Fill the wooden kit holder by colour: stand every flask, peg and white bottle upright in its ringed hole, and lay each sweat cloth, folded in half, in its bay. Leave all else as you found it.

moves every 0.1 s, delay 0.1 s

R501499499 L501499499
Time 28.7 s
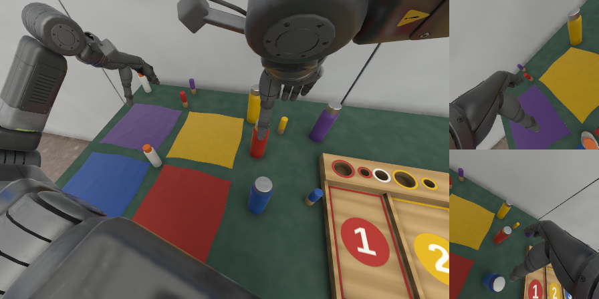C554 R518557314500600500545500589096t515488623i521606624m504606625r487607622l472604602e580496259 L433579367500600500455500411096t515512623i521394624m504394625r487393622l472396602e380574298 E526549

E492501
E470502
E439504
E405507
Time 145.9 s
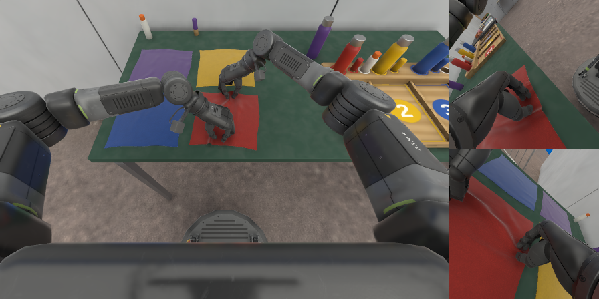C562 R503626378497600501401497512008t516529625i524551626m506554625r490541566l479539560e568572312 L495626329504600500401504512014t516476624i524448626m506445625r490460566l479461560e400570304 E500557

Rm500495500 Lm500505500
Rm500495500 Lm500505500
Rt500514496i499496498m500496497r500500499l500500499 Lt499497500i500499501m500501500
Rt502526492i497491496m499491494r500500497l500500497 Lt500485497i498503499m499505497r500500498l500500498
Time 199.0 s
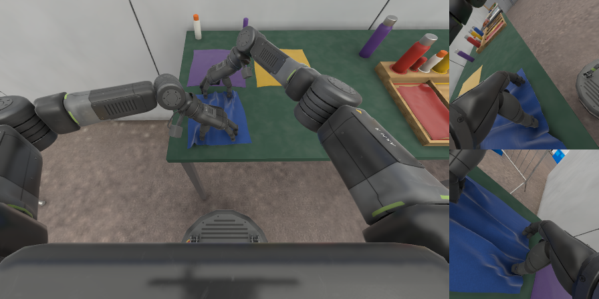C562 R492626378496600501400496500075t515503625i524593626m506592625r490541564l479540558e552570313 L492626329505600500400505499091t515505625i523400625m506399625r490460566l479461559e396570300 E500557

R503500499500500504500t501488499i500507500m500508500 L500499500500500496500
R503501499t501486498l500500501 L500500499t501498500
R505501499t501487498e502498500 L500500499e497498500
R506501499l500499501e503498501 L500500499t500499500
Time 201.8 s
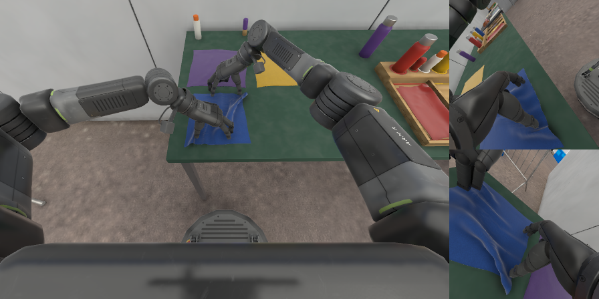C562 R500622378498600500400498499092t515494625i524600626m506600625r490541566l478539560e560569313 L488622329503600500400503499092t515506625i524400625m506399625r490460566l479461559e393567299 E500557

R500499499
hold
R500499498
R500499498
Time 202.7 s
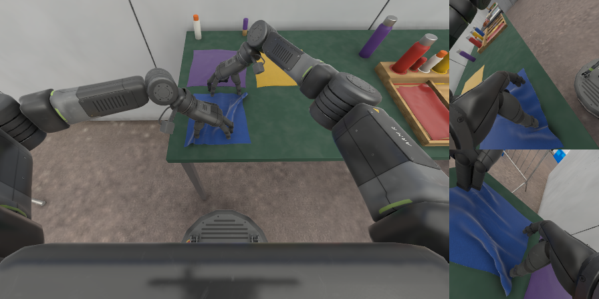C562 R500622378498600500400498500081t515499625i524595626m506595625r490541566l478539560e559569313 L488622329503600500400503499081t515502625i523406625m506405625r490460566l479461559e393567299 E500557

R499500498500502500500t500510499i500490499m500488500 Lt500490500i500512500m500512500
R499500498500503500500t500510500i500490500m500488500 L502500500500503500500t500489500i500512500m500512500
R499500498500503500500t500511500i500489500m500488500 L502500500501503500500t500489500i500512500m500512500
R499501498500503500500t500511500i500489500m500495500 L503501500500503501500t500490500i500505500m500506500
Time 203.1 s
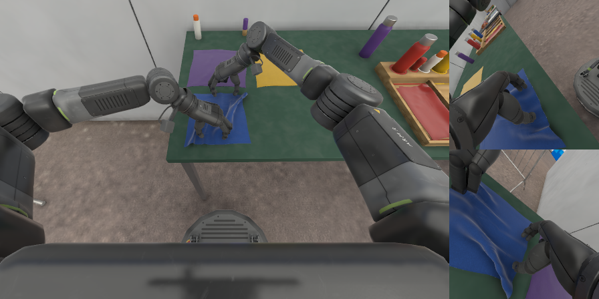C562 R499623378498600500400498503058t515510624i524583626m506581625r490541566l478539560e560569313 L489623329503600500400503503056t515490625i523419625m506418625r490460566l479461559e394567299 E500557

R499501498501503500500t500503500i500495500m500495500 L502501500500503501500t500497500i500505500m500505500
R498501498501503500500t500502500i500496500 L502500500500503500500t500498500m500503500
R498500498500503500500t500499500i500499500m500499500 L502500500501503500500t500501500i500501500m500501500
R498500498500503500500t500508499i500495499m500497499r500500499l501501499 L502500500500503500500t500492498i500504499m500504499r500500499
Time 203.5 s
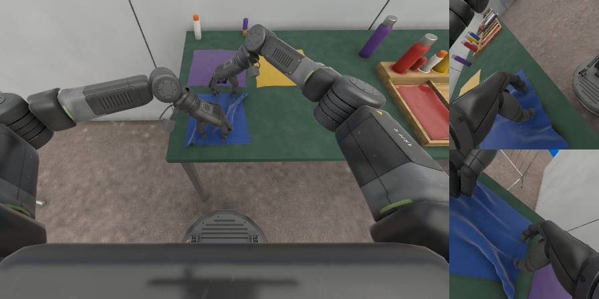C562 R498623378498600501400498507044t515516625i524575626m506575625r490541566l478539560e562570312 L489623329502600500400502507044t515484625i523426625m506425625r490460566l479461559e395568300 E500557

R499500498500503500500t500502500i500499500m500499500r500499500l501500500 L502500500500503500500t500498500i501500500m500501500r500500501
R499501498500503500500t500506499i500497499m500497499 L502500500500503500500t500494500i500503500m500503500r500499500
R499500498500503500500t500499500i500502500m500501500 L502500500t500501501i500498501m500499501r500500501
L501500500500501501500i500499500
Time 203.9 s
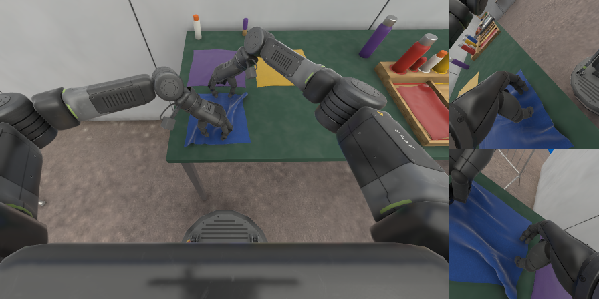C562 R497624377498600500401498512037t515521624i524572625m506573625r491540566l479539560e563571312 L490624330502600500401502512037t515479624i524427625m506427625r490460566l479461559e396568301 E500557

R500499499 L501500500500501501500
R500501499 L501502499
R499503499 L500504499
R500505499 L500505499
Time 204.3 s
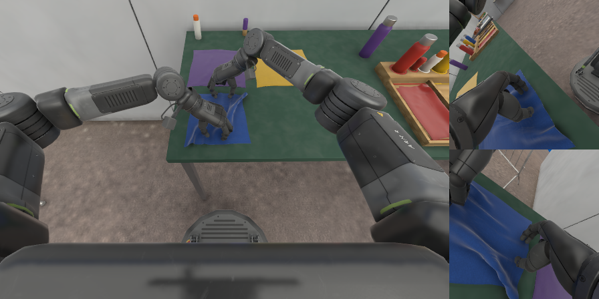C562 R497625377498600500401498513040t515520624i524574625m506575625r491540566l479539560e563571312 L490625330501600499401502513039t515480625i524426625m506426626r490460566l479461559e397569302 E500557

R500505499 L500505499
R501503499 L501504499
R501502499 L501502499
hold
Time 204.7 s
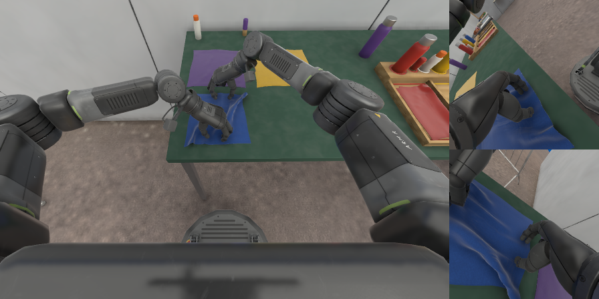C562 R497626378498600500401498513040t515520624i524574625m506575625r491540566l479539560e562572312 L490626330501600500401502512040t515481625i524426625m506426626r490460566l479461559e398570302 E500557

hold
Rt500504500i500496500m500496500 Lt500494499i500505500m500506499
R501502499500500500500 L500502499
Ri500496500 Lt500494500
R500502498t499504500i500496500m500496500 L501502499t500499500i500505500m500504500
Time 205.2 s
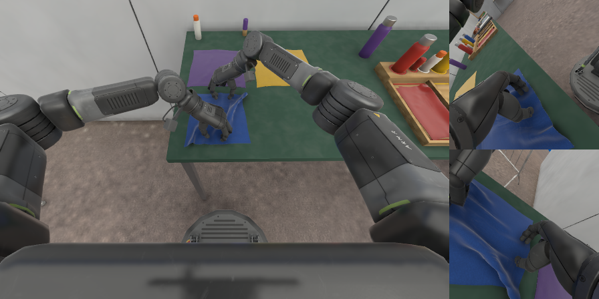C562 R497626378499600500401499513036t516520624i524572625m506572625r491540566l479539560e562572312 L490626330501600500401501512035t515480624i524429625m506430625r490460566l479461559e398570302 E500557

Ri500496500 Lm500504500
Rt500504500i500496500m500496500 Li500505500
Rt500505500i500496500m500496500 Li500505500m500504500
Rt500505500i500496500m500496500 Li500505500m500504501
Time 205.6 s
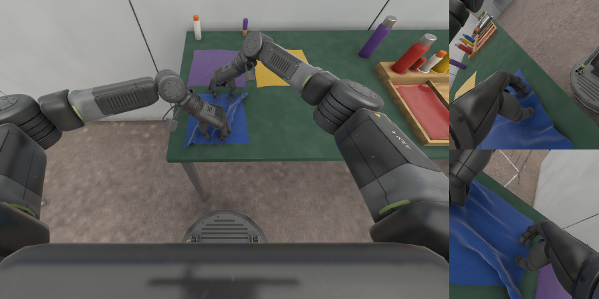C562 R497626378499600500401499513032t515521624i524567625m506568625r491540566l479539560e562572312 L490626330501600500401501512032t515481625i524434625m506435625r490460566l479461559e398570302 E500557

Rt500506500i500496500m500496500 Li500506500m500504501
Rt500501499i500496500m500496500 Li499506500m500505500
Ri500496500m500496500 Li499507500m500506500
Ri500496500m500496500 Li499502499m500506500
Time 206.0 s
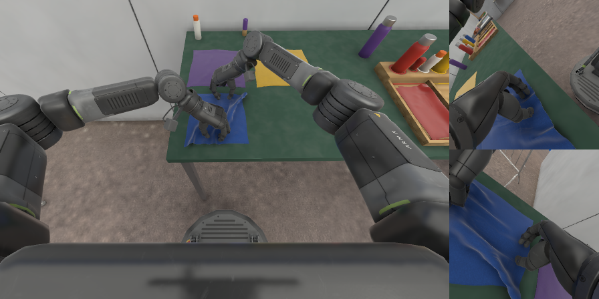C562 R497626378499600500401499513025t515522624i524562625m506562625r491540566l479539560e562572312 L490626330502600500401502512026t515480625i524438626m506440626r490460566l479461559e398570302 E500557

Rt500501500i500496500m500496500 Lm500505500
R500502499t500501500i500495500m500496500 Lm500506500
Ri500495500m500496500 Lm500506499
Ri500494499m500496500 Lm500506499
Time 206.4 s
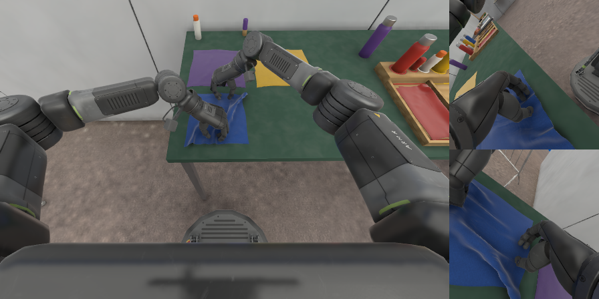C562 R497626378498600500401498513023t515520624i524559626m506558625r491540566l479539560e562572312 L491626330502600499401502512022t515479624i524437626m506446626r490460566l479461559e398570302 E500557

Ri500493499m500496500 Lt500491499i500504499m500504498r500500499
Ri500498499m500496500 Lt501480495i499509497m499508495r500500497l500500498
Rm500496500 Lt503469491i498515495m499511493
Rm500496500 Lt503469489i498514495m499512493r500500497l500500497
